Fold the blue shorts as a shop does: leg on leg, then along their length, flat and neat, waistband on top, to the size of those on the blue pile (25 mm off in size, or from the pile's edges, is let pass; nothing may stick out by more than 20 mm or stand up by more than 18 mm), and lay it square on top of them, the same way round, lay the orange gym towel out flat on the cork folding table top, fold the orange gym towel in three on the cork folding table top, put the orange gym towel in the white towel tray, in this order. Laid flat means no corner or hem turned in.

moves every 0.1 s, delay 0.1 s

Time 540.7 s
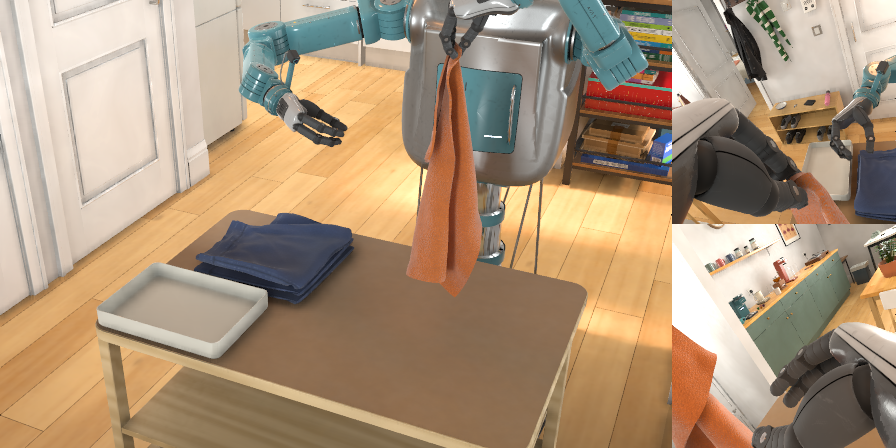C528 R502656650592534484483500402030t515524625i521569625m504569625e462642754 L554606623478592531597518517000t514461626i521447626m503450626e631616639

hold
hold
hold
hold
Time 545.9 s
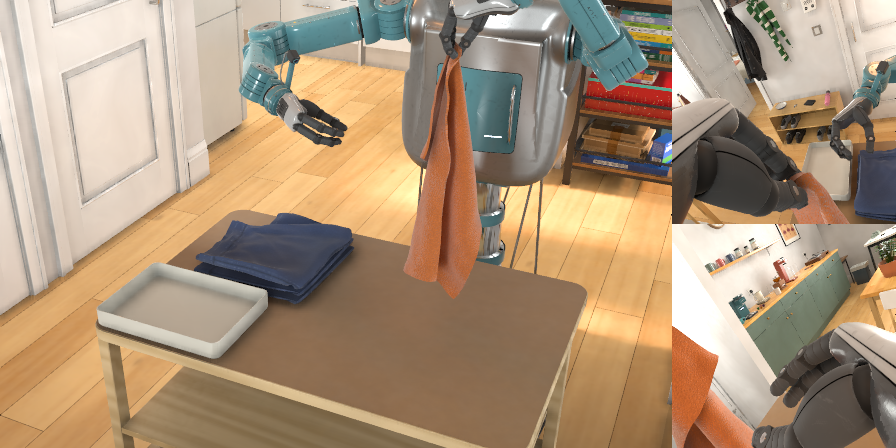C528 R502656650592534484483500402030t515524625i521569625m504569625e462642754 L554606623478592531597518518000t514461626i521447626m503450626e631616639

hold
hold
hold
hold
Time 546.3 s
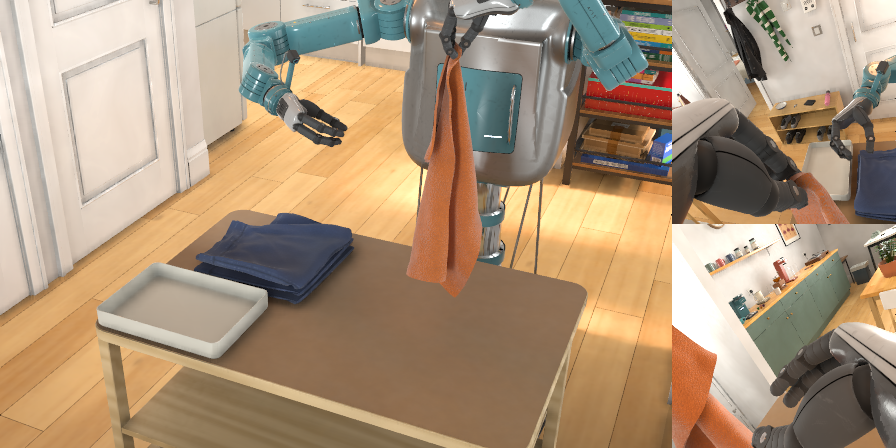C528 R502656650592534484483500402030t515524625i521569625m504569625e462642754 L554606623478592531597518518000t514461626i521447626m503450626e631616639

hold
hold
hold
hold
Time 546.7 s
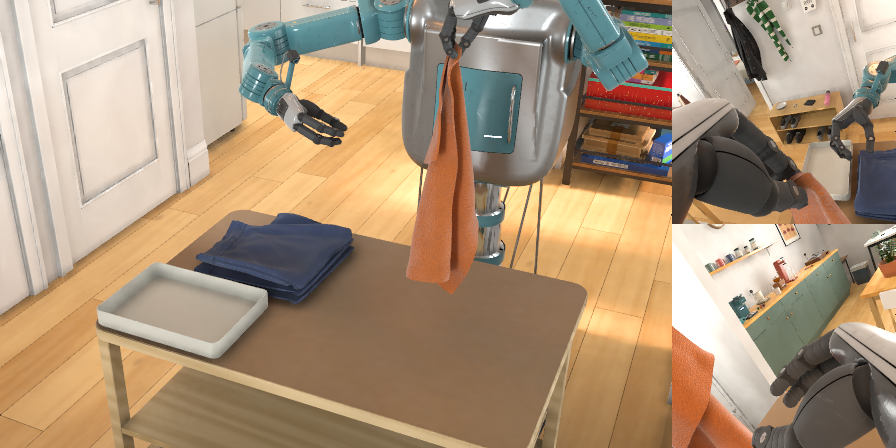C528 R502656650592534484483500402030t515524625i521569625m504569625e462642754 L554606623478592531597518518000t514461626i521447626m503450626e631616639

hold
hold
hold
L500500501500502500500
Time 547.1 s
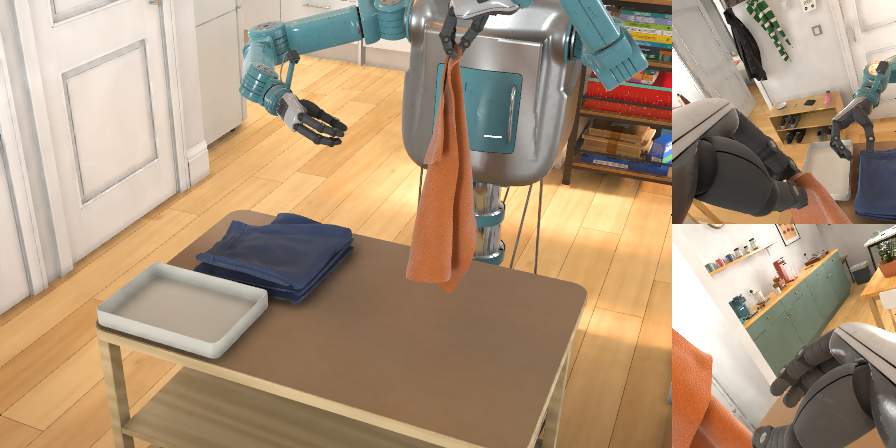C528 R502656650592534484483500402030t515524625i521569625m504569625e462642754 L554606623478592531597518518000t514461626i521447626m503450626e631616639

L501500502500503501500
L501500502501504503500
L502501502501506504500
L503501504501508504500
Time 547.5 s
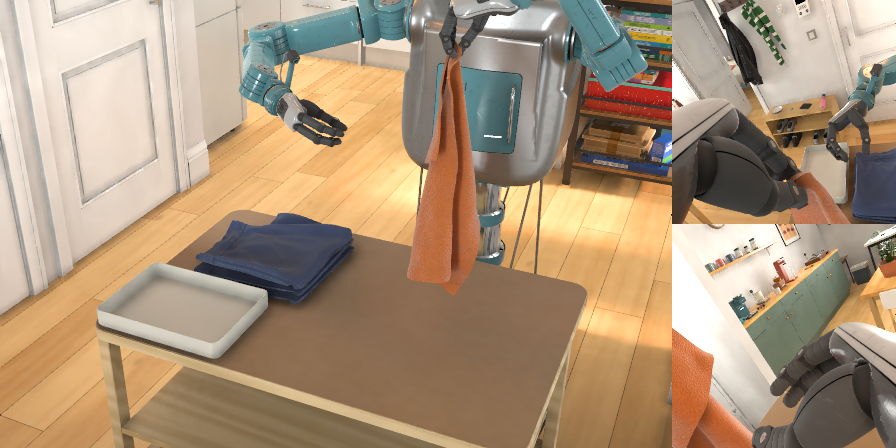C528 R502656650592534484483500402030t515524625i521569625m504569625e462642754 L554606624477592533597520513000t514461626i521447626m503450626e630617639

L503502505501509504500
L502502505501509505500
L502502505501509505500
L503502505502509505500
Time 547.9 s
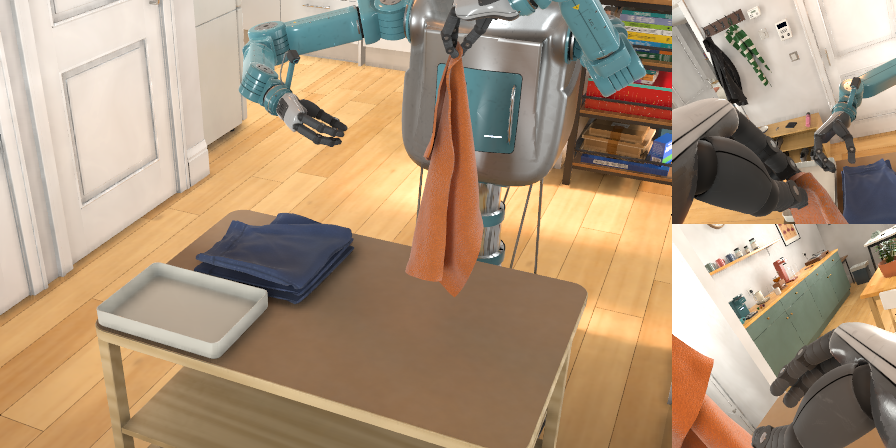C528 R502656650592534484483500402030t515524625i521569625m504569625e462642754 L555606626475590536597526502000t515461626i521447626m503450626e630619638

L503501504502509505500
L503501504502510505500
L502501505501510505500
L502502505501509505500
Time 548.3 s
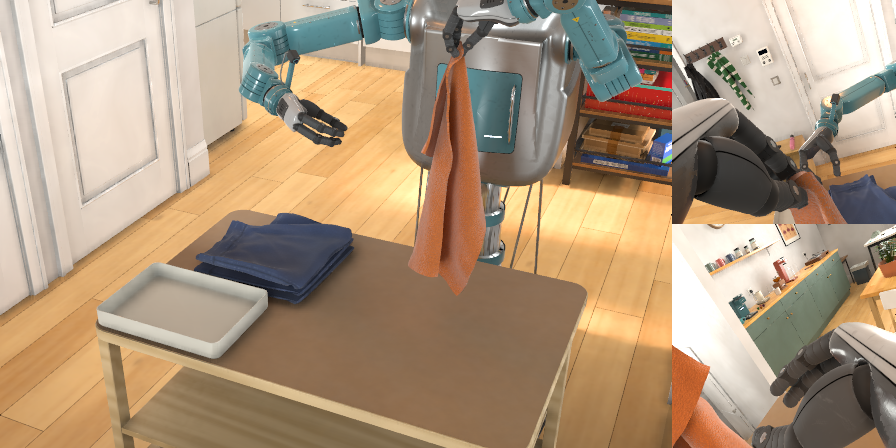C528 R502656650592534484483500402030t515524625i521569625m504569625e462642754 L557607628474587543593534488000t515461626i521447626m503450626e628622638

L502502505501509505500
L503502505502509505500
L503502505502509505500
L502501505501510505500
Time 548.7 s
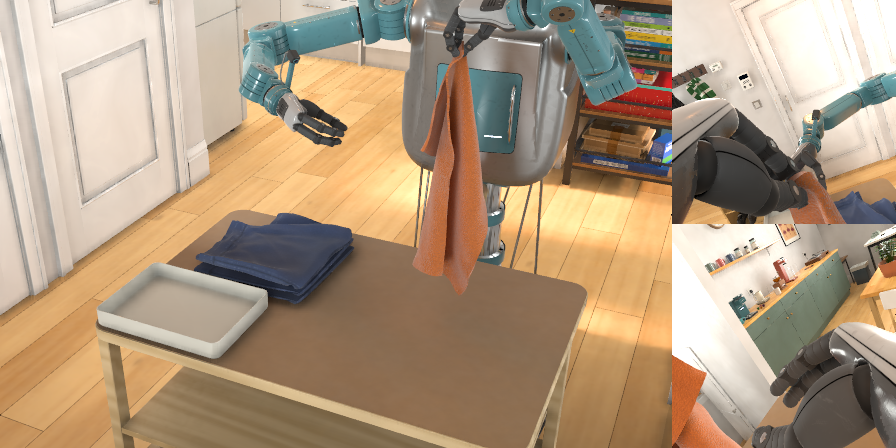C528 R502656650592534484483500402030t515524625i521569625m504569625e462642754 L558608630473584548588541477000t515461626i521447626m503450626e627624639

L502501505501510505500
L502501505501509505500
L503502504501509505500
L503502505501510505500e498497500
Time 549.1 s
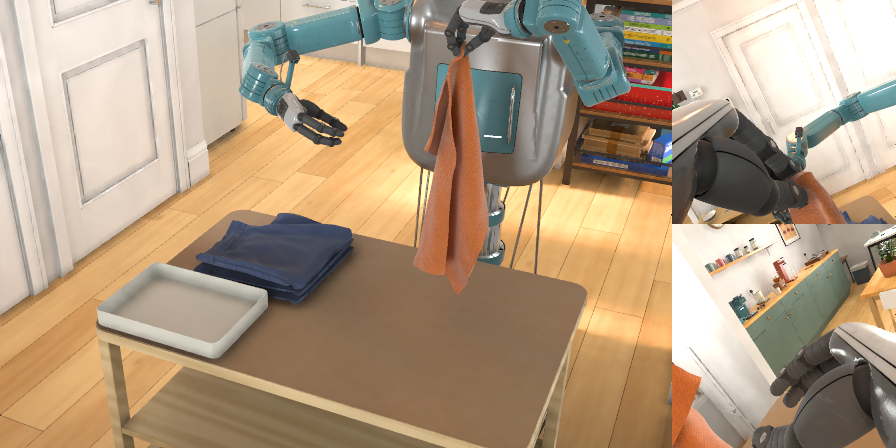C528 R502656650592534484483500402030t515524625i521569625m504569625e462642754 L558608632474581552582547467000t515461626i521447626m503450626e625625639

L502502505502510505500e501497501
L502501504502509505500e500496501
L502501505501509505500e499496501
L502502505501509505500e499496501
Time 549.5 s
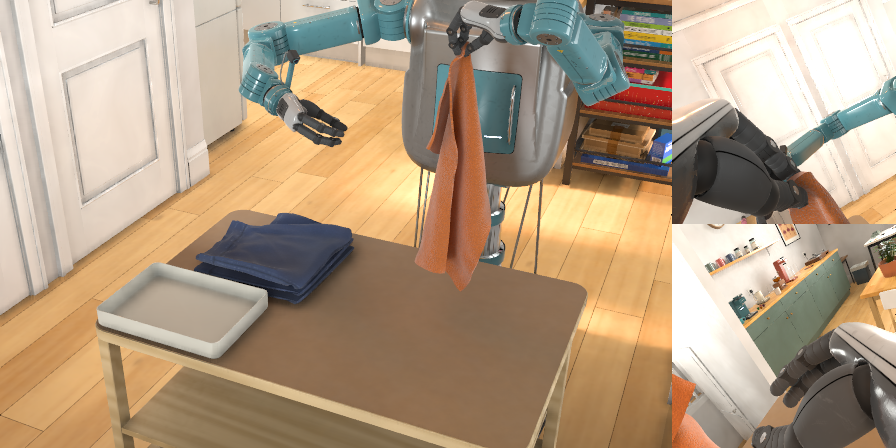C528 R502656650592534484483500402030t515524625i521569625m504569625e462642754 L560609634475578557572554457000t515461626i521447626m503450625e624624639

L502502505501509505500e497496501
L502501505501509505500
L502501505501509505500
L502502505502510505500
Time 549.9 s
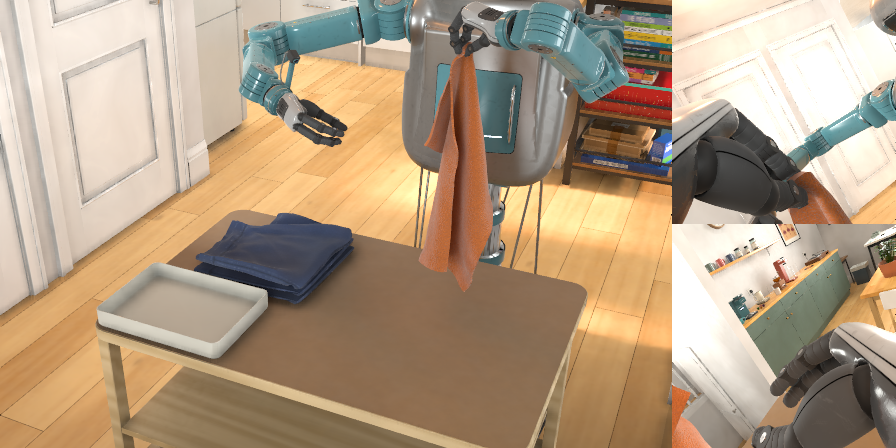C528 R502656650592534484483500402030t515524625i521569625m504569625e462642754 L561609637478575562560561448000t515461626i521447626m503450625e622622640

L502502505502510505500
L502501504501508504500
L502501503500506503500
L502501503500505503500e499495500
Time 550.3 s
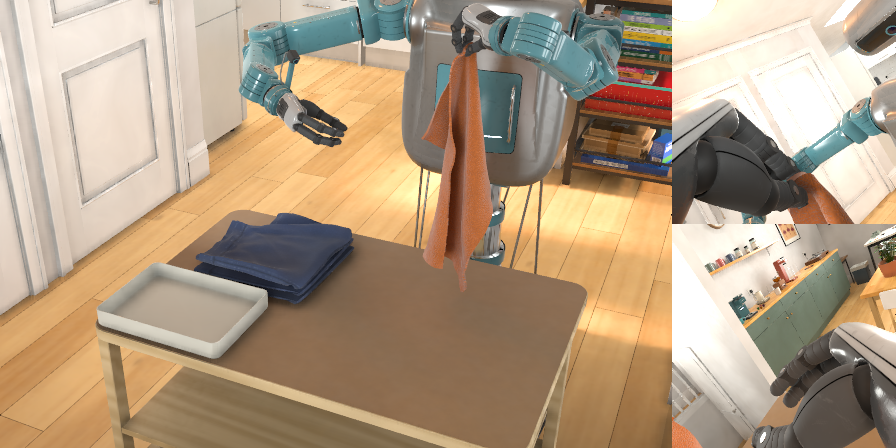C528 R502656650592534484483500402030t515524625i521569625m504569625e462642754 L561610639480573566550565443000t515461626i521447626m503451625e618622641

L501500502501504502500
hold
hold
hold
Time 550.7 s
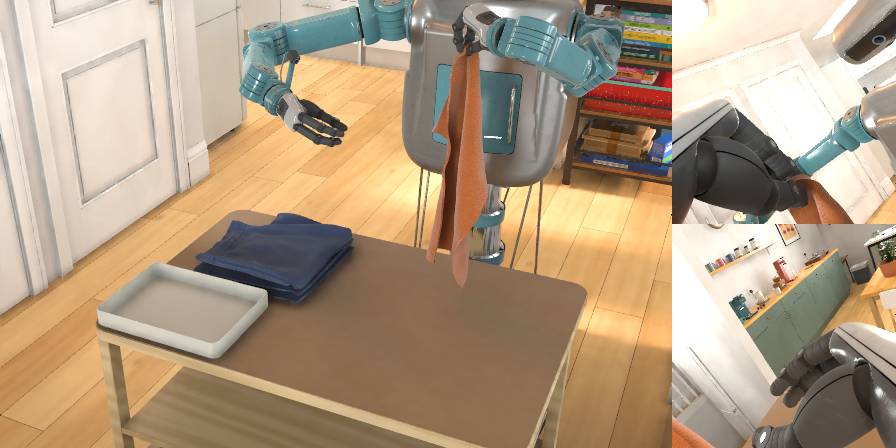C528 R502656650592534484483500402030t515524625i521569625m504569625e462643754 L562610640482572567545567441000t515461626i521448626m503451625e618620642

hold
hold
hold
hold
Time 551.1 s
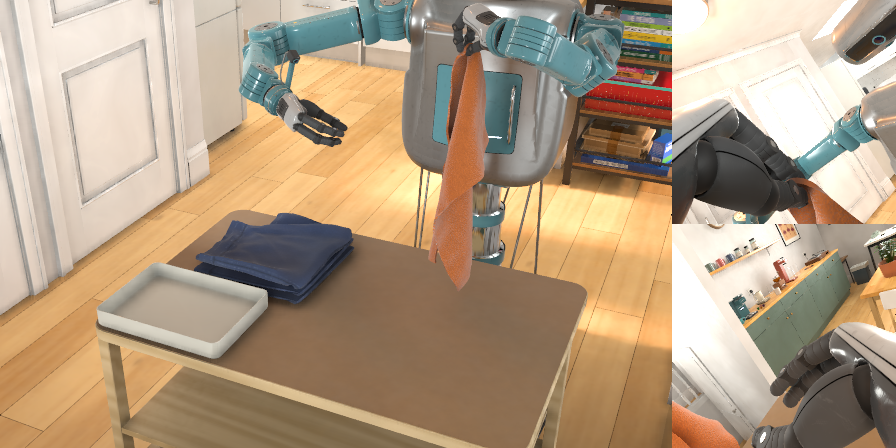C528 R502656650592534484483500402030t515524625i521569625m504569625e462643754 L562610640482572567545567441000t515461626i521448626m503451625e618620642

hold
hold
hold
hold
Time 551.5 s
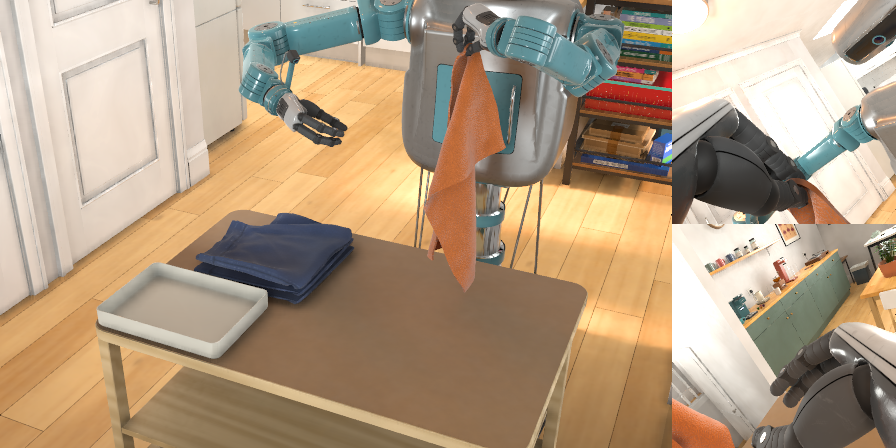C528 R502656650592534484483500402030t515524625i521569625m504569625e462643754 L562610640482572567545567441000t515461626i521448626m503451625e618620642

hold
hold
hold
hold
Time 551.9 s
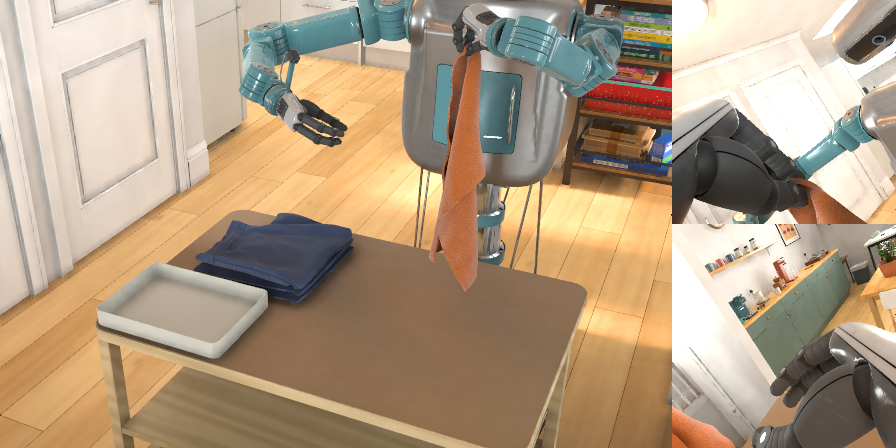C528 R502656650592534484483500402030t515524625i521569625m504569625e462643754 L562610640482572567545567441000t515461626i521448626m503451625e618620642

hold
hold
hold
hold
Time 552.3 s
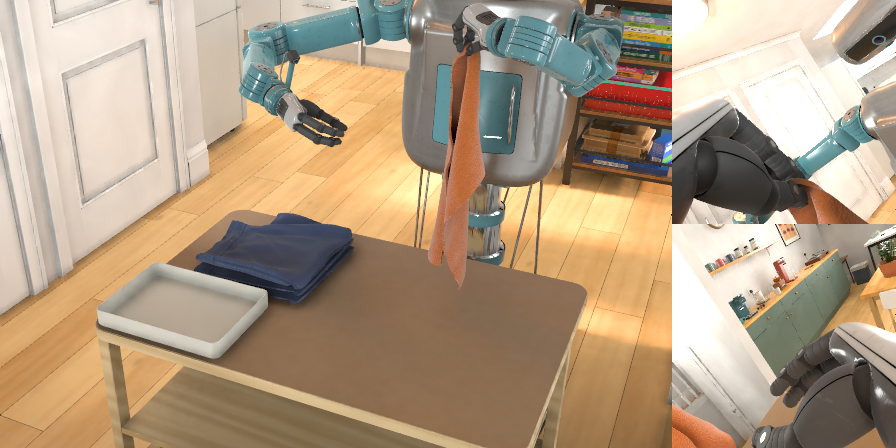C528 R502656650592534484483500402030t515524625i521569625m504569625e462643754 L562610640482572567545567441000t515461626i521448626m503451625e618620642

hold
hold
hold
hold
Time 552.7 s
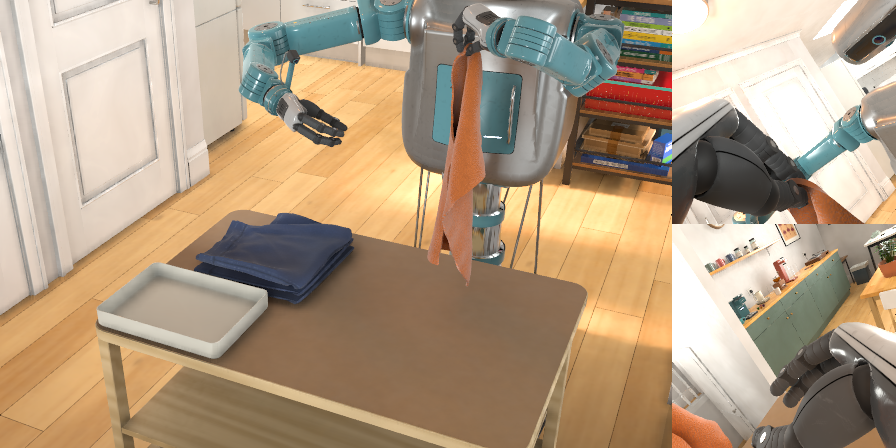C528 R502656650592534484483500402030t515524625i521569625m504569625e462643754 L562610640482572567545567441000t515461626i521448626m503451625e618620642

hold
hold
hold
hold
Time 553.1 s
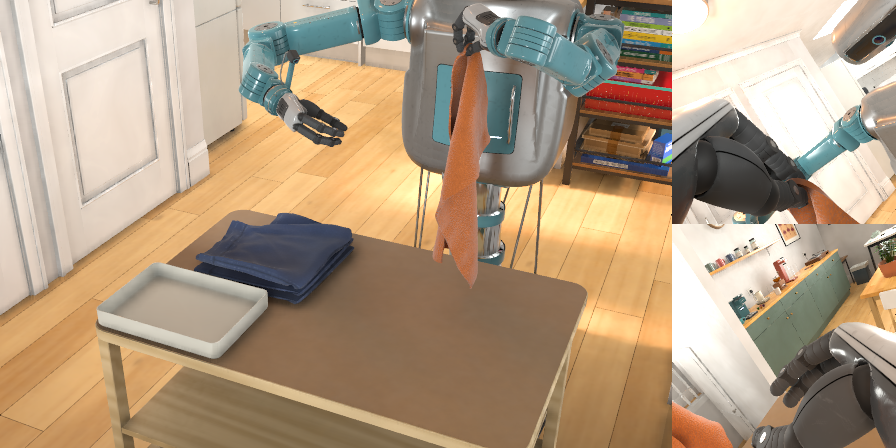C528 R502656650592534484483500402030t515524625i521569625m504569625e462643754 L562610640482572567545567441000t515461626i521448626m503451625e618620642

hold
hold
hold
hold
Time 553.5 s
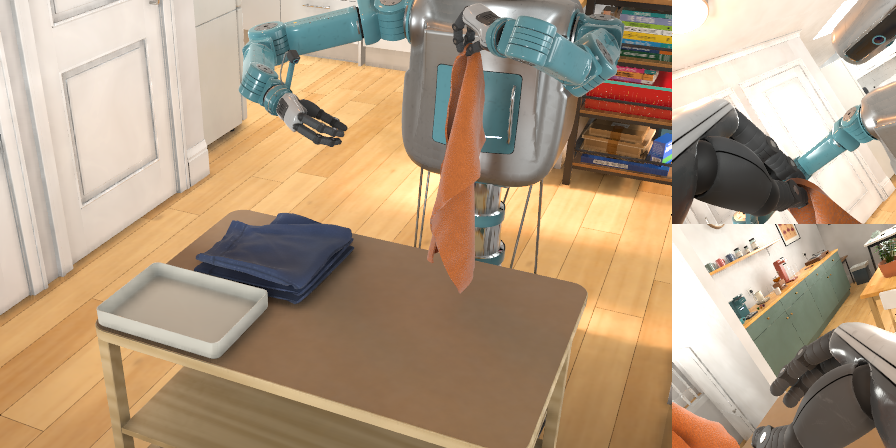C528 R502656650592534484483500402030t515524625i521569625m504569625e462643754 L562610640482572567545567441000t515461626i521448626m503451625e618620642

hold
hold
hold
hold
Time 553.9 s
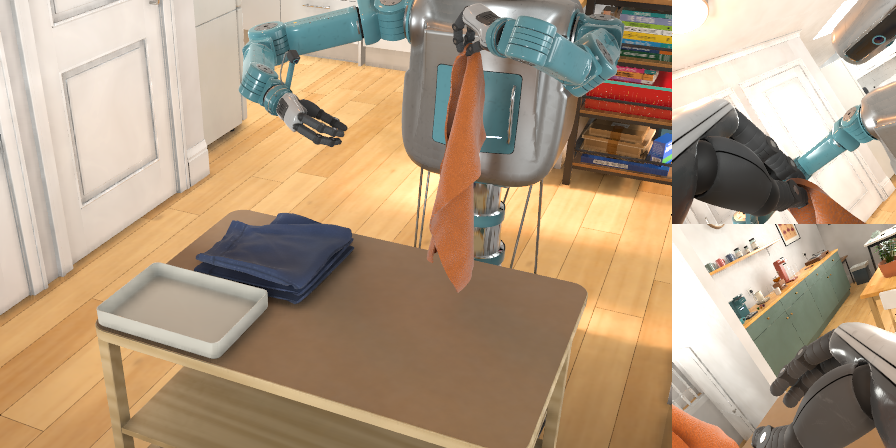C528 R502656650592534484483500402030t515524625i521569625m504569625e462643754 L562610640482572567545567441000t515461626i521447626m503451625e618620642

hold
hold
hold
hold
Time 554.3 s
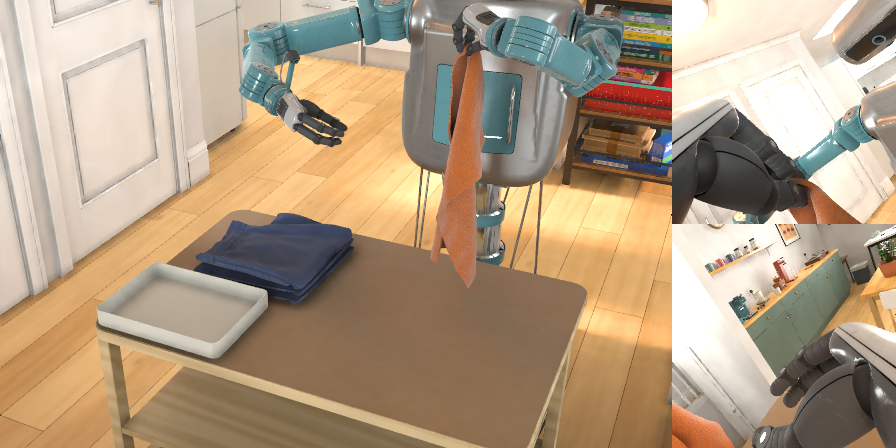C528 R502656650592534484483500402030t515524625i521569625m504569625e462643754 L562610640482572567545567441000t515461626i521448626m503451625e618620642

hold
hold
hold
hold
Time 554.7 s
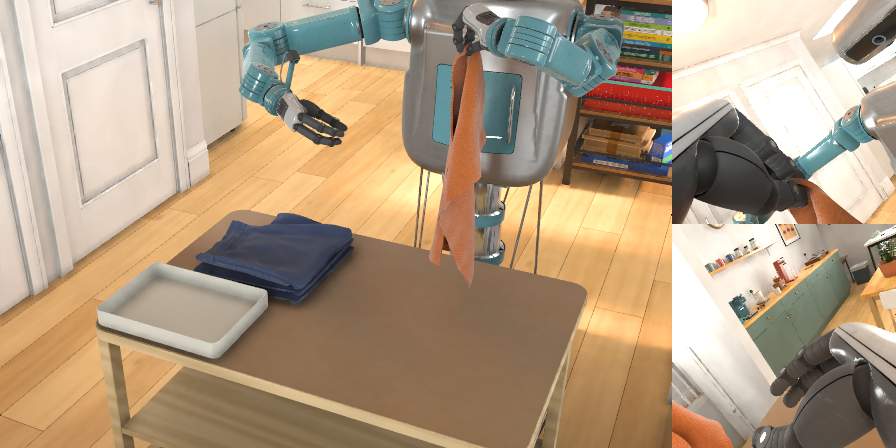C528 R502656650592534484483500402030t515524625i521569625m504569625e462643754 L562610640482572567545567441000t515461626i521448626m503451625e618620642

hold
hold
hold
hold
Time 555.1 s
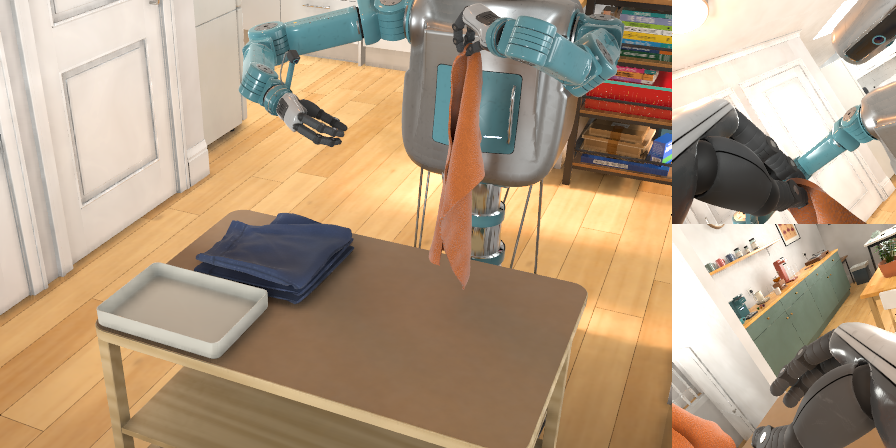C528 R502656650592534484483500402030t515524625i521569625m504569625e462643754 L562610640482572567545567441000t515461626i521448626m503451625e618620642

hold
hold
hold
hold
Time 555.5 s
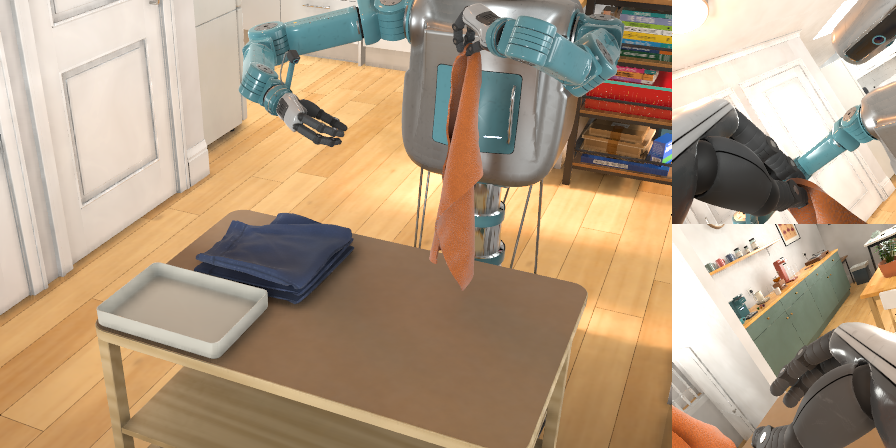C528 R502656650592534484483500402030t515524625i521569625m504569625e462643754 L562610640482572567545567441000t515461626i521448626m503451625e618620642

hold
hold
hold
hold
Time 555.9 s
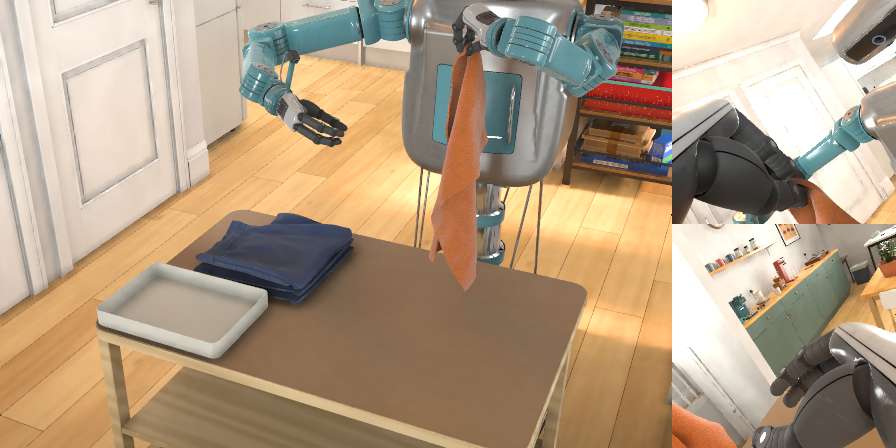C528 R502656650592534484483500402030t515524625i521569625m504569625e462643754 L562610640482572567545567441000t515461626i521448626m503451625e618620642

hold
hold
hold
hold
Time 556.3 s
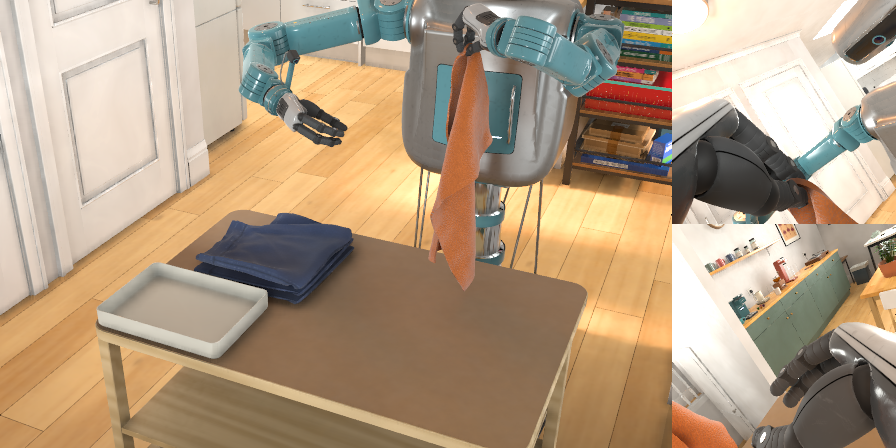C528 R502656650592534484483500402030t515524625i521569625m504569625e462643754 L562610640482572567545567441000t515461626i521448626m503451625e618620642

hold
hold
hold
hold
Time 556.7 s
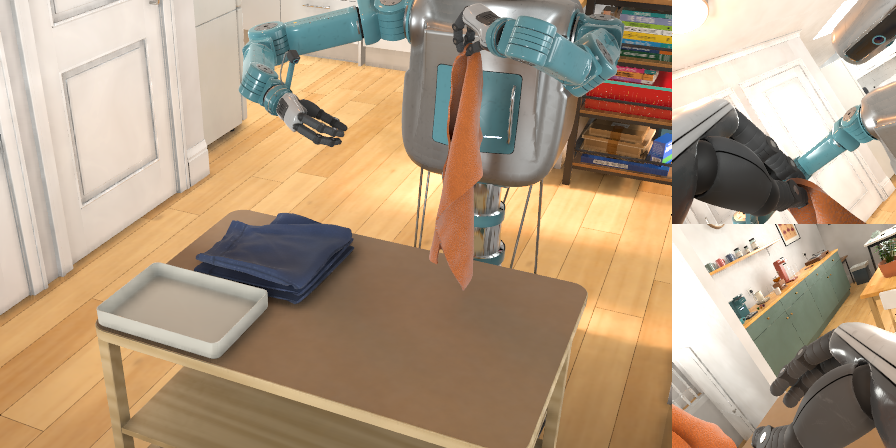C528 R502656650592534484483500402030t515524625i521569625m504569625e462643754 L562610640482572567545567441000t515461626i521448626m503451625e618620642

hold
hold
hold
hold
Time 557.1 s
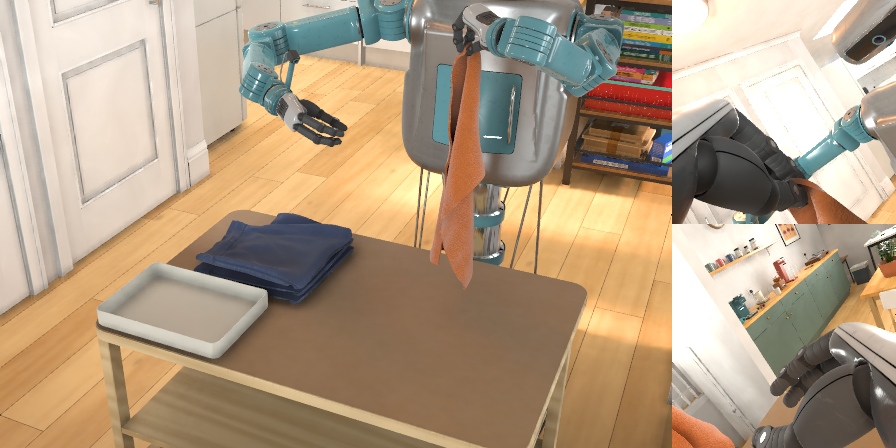C528 R502656650592534484483500402030t515524625i521569625m504569625e462643754 L562610640482572567545567441000t515461626i521448626m503451625e618620642

hold
hold
hold
hold
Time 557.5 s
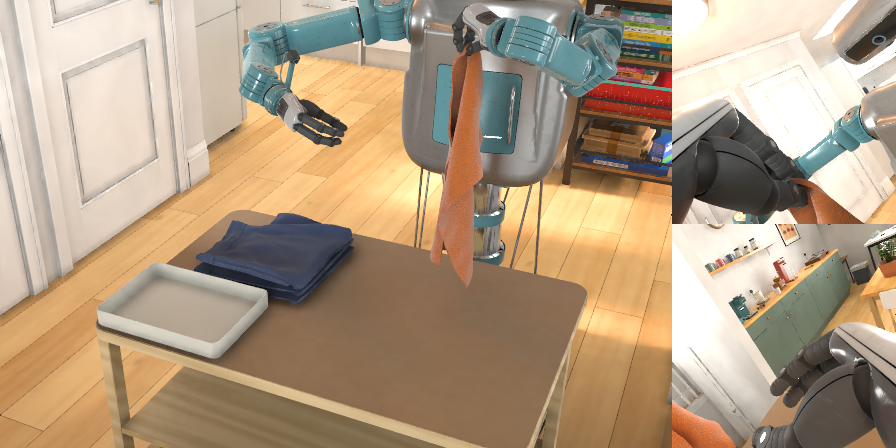C528 R502656650592534484483500402030t515524625i521569625m504569625e462643754 L562610640482572567545567441000t515461626i521447626m503451625e618620642

hold
hold
hold
hold
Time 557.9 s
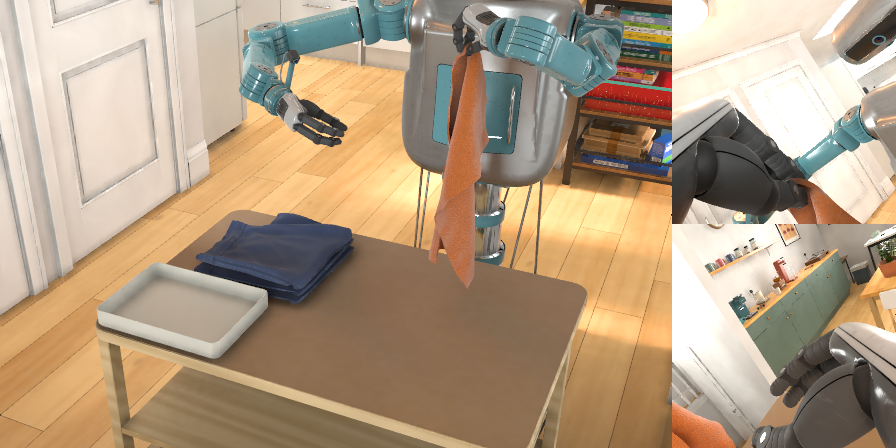C528 R502656650592534484483500402030t515524625i521569625m504569625e462643754 L562610640482572567545567441000t515461626i521448626m503451625e618620642

hold
hold
hold
hold
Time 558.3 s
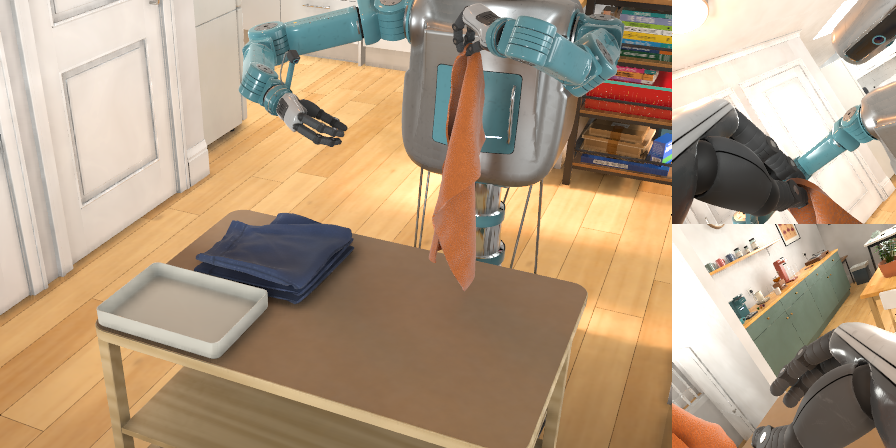C528 R502656650592534484483500402030t515524625i521569625m504569625e462643754 L562610640482572567545567441000t515461626i521447626m503451625e618620642

hold
hold
hold
hold
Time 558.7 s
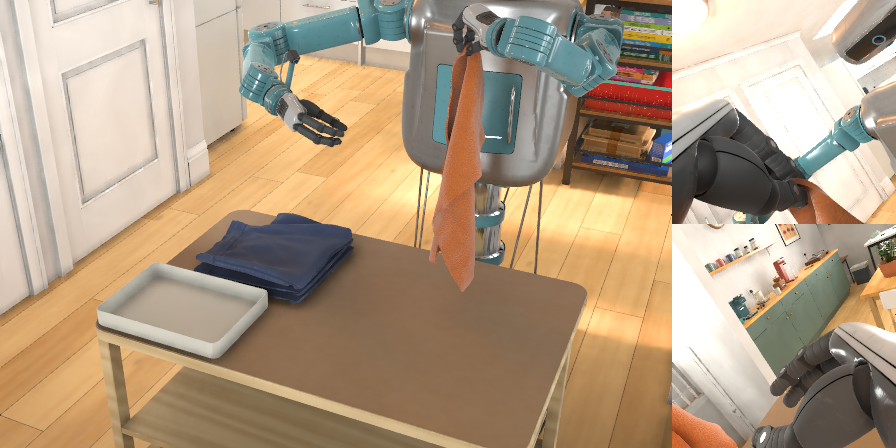C528 R502656650592534484483500402030t515524625i521569625m504569625e462643754 L562610640482572567545567441000t515461626i521448626m503451625e618620642

hold
hold
hold
hold
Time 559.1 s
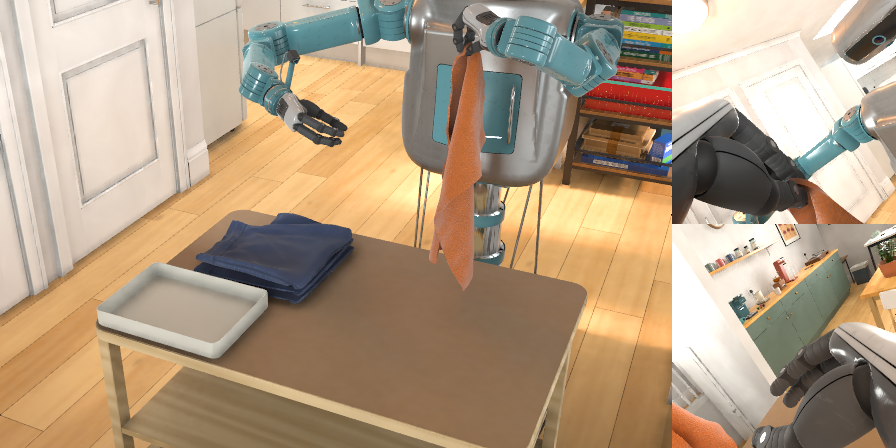C528 R502656650592534484483500402030t515524625i521569625m504569625e462643754 L562610640482572567545567441000t515461626i521448626m503451625e618620642

hold
hold
hold
hold
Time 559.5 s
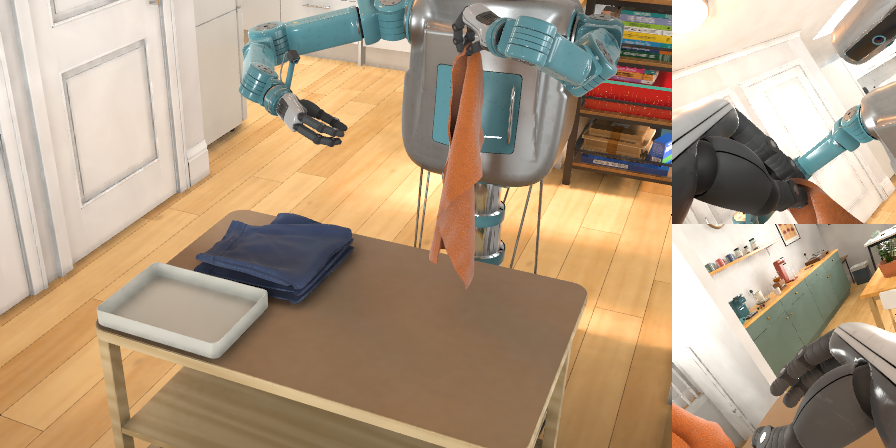C528 R502656650592534484483500402030t515524625i521569625m504569625e462643754 L562610640482572567545567441000t515461626i521448626m503451625e618620642

hold
hold
hold
hold
hold
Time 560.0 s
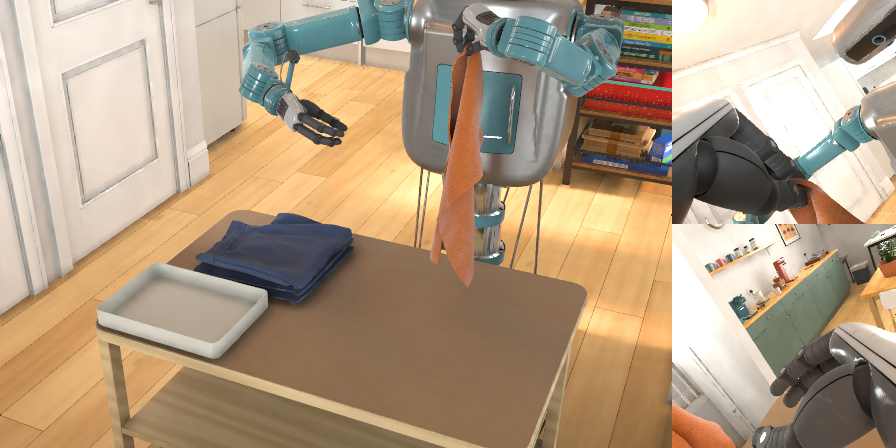C528 R502656650592534484483500402030t515524625i521569625m504569625e462643754 L562610640482572567545567441000t515461626i521448626m503451625e618620642

hold
hold
hold
hold
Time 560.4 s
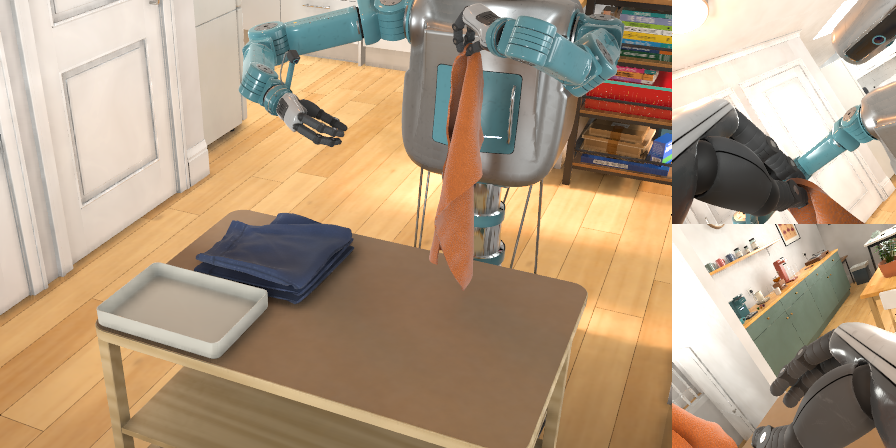C528 R502656650592534484483500402030t515524625i521569625m504569625e462643754 L562610640482572567545567441000t515461626i521448626m503451625e618620642

hold
hold
hold
hold
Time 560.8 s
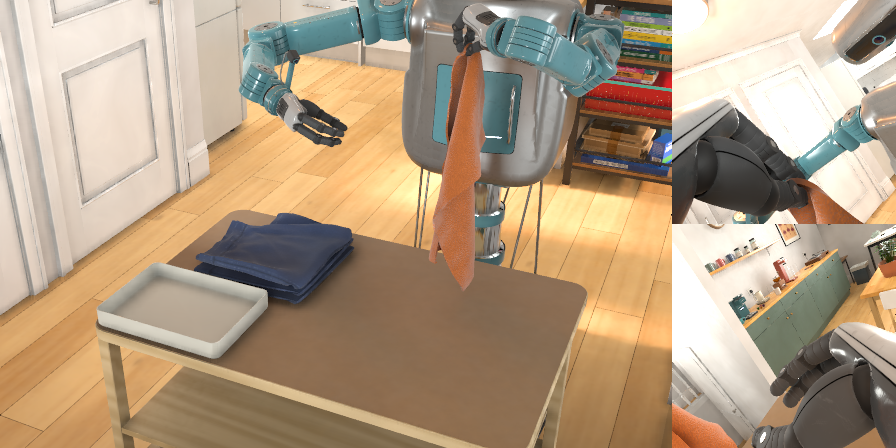C528 R502656650592534484483500402030t515524625i521569625m504569625e462643754 L562610640482572567545567441000t515461626i521448626m503451625e618620642

hold
hold
hold
hold
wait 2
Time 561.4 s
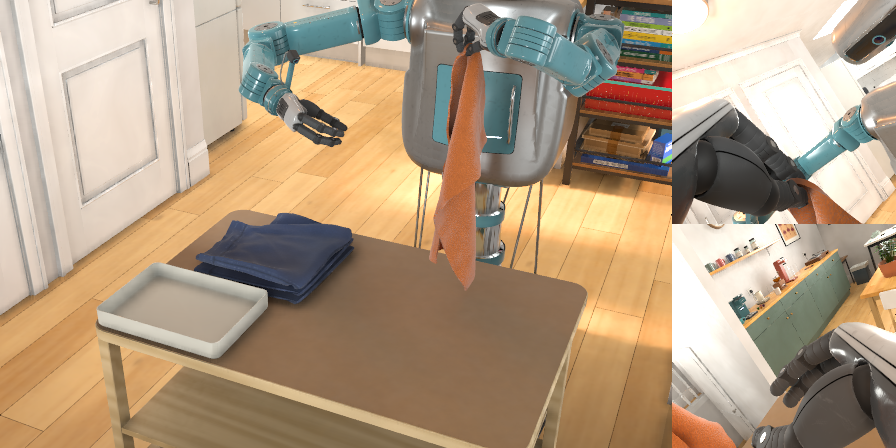C528 R502656650592534484483500402030t515524625i521569625m504569625e462643754 L562610640482572567545567441000t515461626i521448626m503451625e618620642

hold
hold
hold
hold
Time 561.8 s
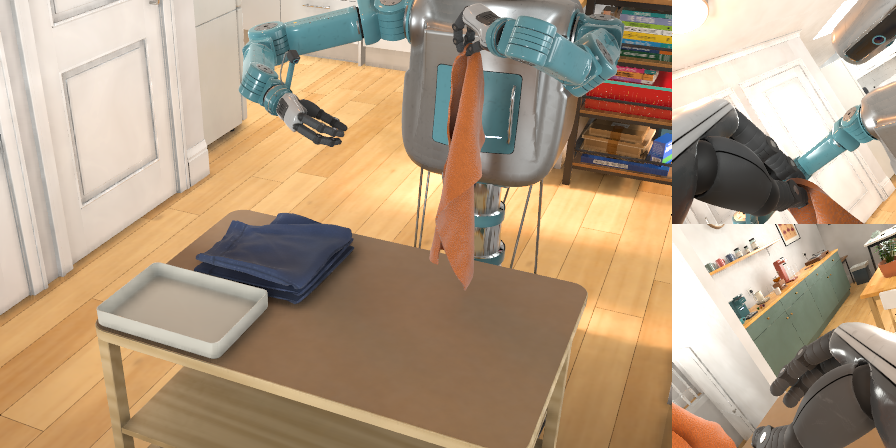C528 R502656650592534484483500402030t515524625i521569625m504569625e462643754 L562610640482572567545567441000t515461626i521448626m503451625e618620642

hold
hold
hold
hold
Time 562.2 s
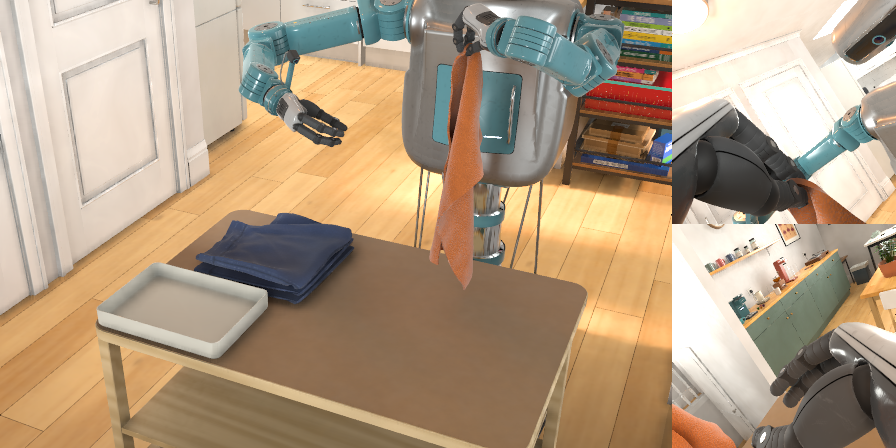C528 R502656650592534484483500402030t515524625i521569625m504569625e462643754 L562610640482572567545567441000t515461626i521448626m503451625e618620642

hold
hold
hold
hold
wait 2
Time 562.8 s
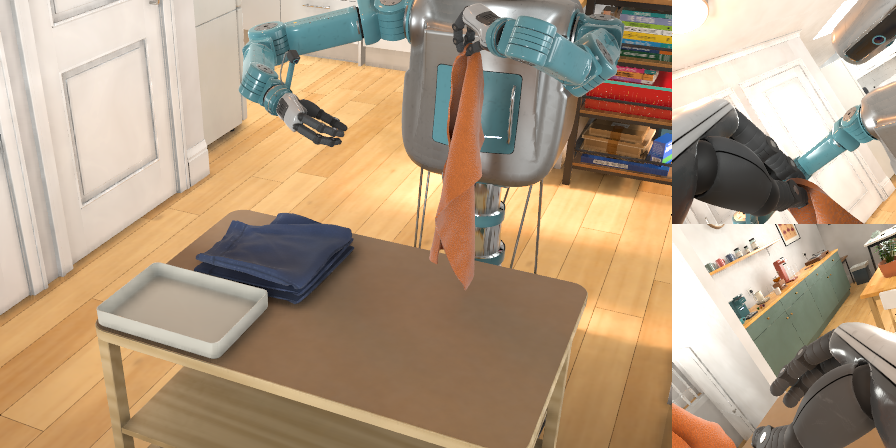C528 R502656650592534484483500402030t515524625i521569625m504569625e462643754 L562610640482572567545567441000t515461626i521448626m503451625e618620642

hold
hold
hold
hold
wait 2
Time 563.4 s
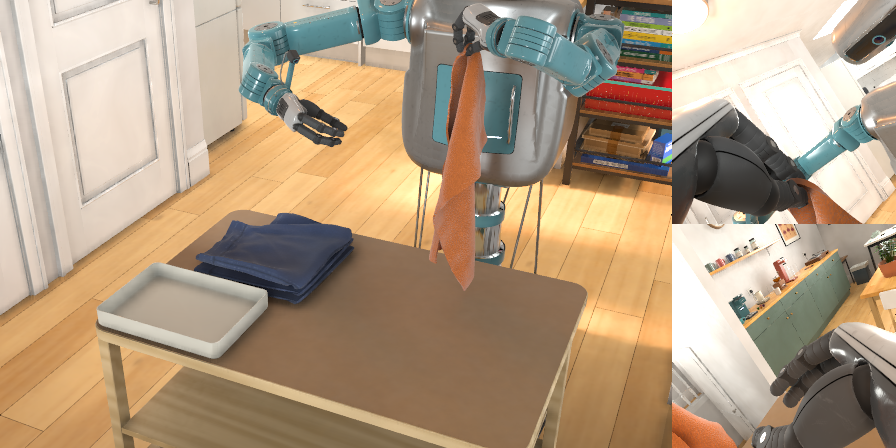C528 R502656650592534484483500402030t515524625i521569625m504569625e462643754 L562610640482572567545567441000t515461626i521448626m503451625e618620642

hold
hold
hold
hold
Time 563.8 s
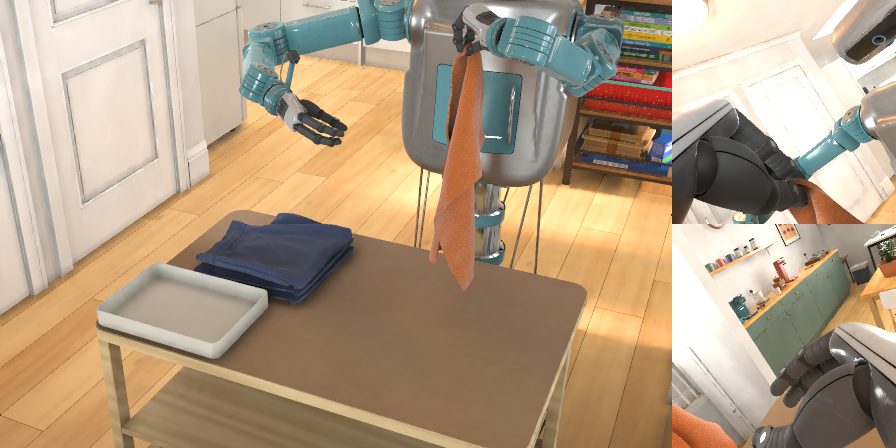C528 R502656650592534484483500402030t515524625i521569625m504569625e462643754 L562610640482572567545567441000t515461626i521448626m503451625e618620642

hold
hold
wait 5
L500500500500499500500
L500500499500498500500
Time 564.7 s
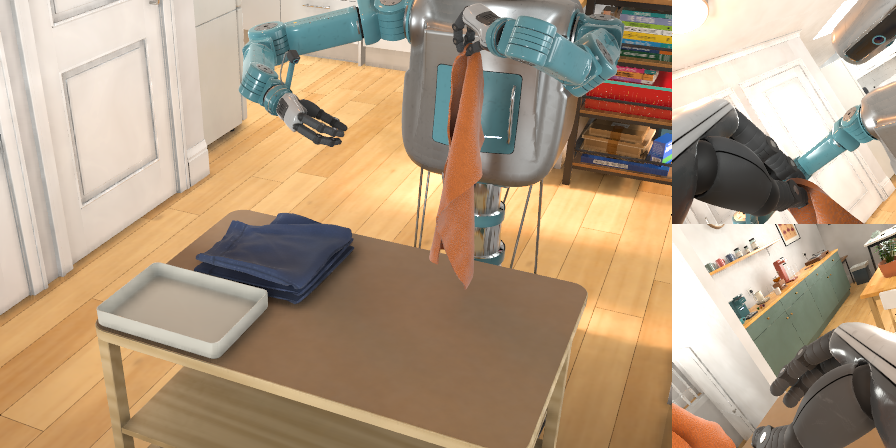C528 R502656650592534484483500402030t515524625i521569625m504569625e462643754 L562610640482572567545567441000t515461626i521448626m503451625e618620642

L500500498500496500500
L500500498500495500500
L501500497500494500500e514506495
L501500496500493500500
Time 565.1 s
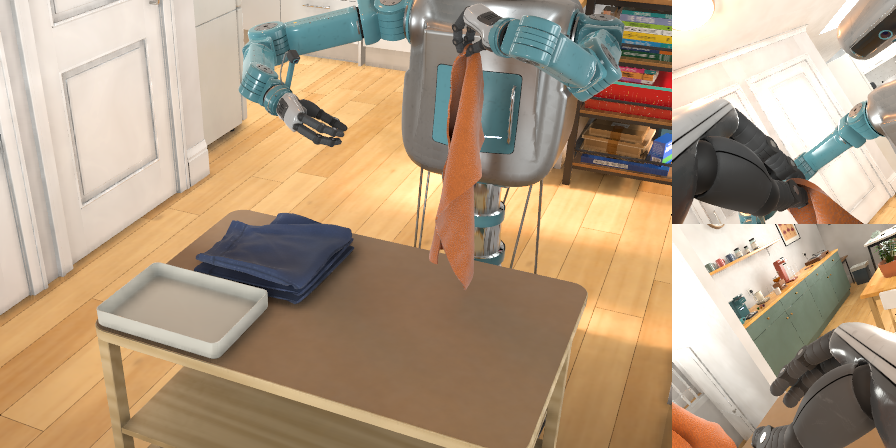C528 R502656650592534484483500402030t515524625i521569625m504569625e462643754 L562610639479572566548567443000t515461626i521448626m503451625e620622641

L500500496500492500500
L500500496500492501500
L500500496500492501500
L500500496500492500500
